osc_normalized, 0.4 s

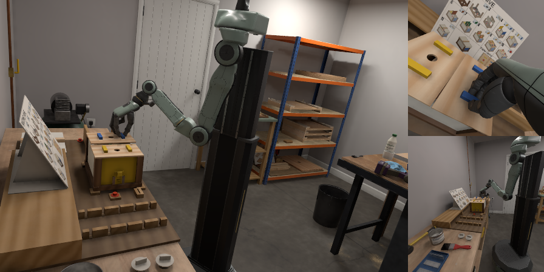R 326 -382 208, 1 0 -100, 88 -48 1, 10, tips 19 42 149, 31 69 150, 9 71 150, -13 52 68. Base. Camera 1266 690 679, -81 -51 -29, -57 81 15

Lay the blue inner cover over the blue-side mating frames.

[0.002, -0.006, -0.048, -0.002, -0.008, -0.041, 1.00, 0.000, 0.000, 0.000, 0.000, 0.000, 0.000, 0.000, 0.000, 0.000, 0.000, 0.000, 0.000, 0.000, 0.000, 0.000]
